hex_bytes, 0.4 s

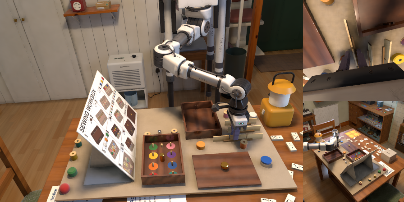R 281 734 792, 0 100 0, 0 0 100, 22. Base. Camera 789, -5 56 83, 100 9 0

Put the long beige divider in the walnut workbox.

7FD803851800800800FFF800800800
